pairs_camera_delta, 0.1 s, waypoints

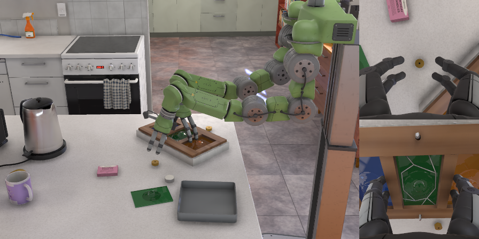R 7 62 1953, 1 91 42, 67 30 -68, 126, tips 18 -74 146, 18 78 144, -18 78 144, -18 -77 145. L -101 112 1757, -34 84 42, 11 -40 91, 61, tips 19 39 141, 18 -37 139, -18 -37 138, -18 36 138. Base. Camera 918, -1 -91 -42

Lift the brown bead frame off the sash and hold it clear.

R: position x=+0 y=+0 z=+0 grip=-6 thumb thumb_x=+0 thumb_y=-2 thumb_z=-1 index index_x=+0 index_y=-6 index_z=+3 middle middle_x=+0 middle_y=-7 middle_z=+3 ring ring_x=+0 ring_y=+11 ring_z=+3 | L: position x=+0 y=+0 z=+0 grip=-23 thumb thumb_x=+0 thumb_y=-11 thumb_z=-11 index index_x=+0 index_y=+12 index_z=-8 middle middle_x=+0 middle_y=+11 middle_z=-8 ring ring_x=+0 ring_y=-7 ring_z=-7 | base forward=+0 left=+0 turn_left=+0.0
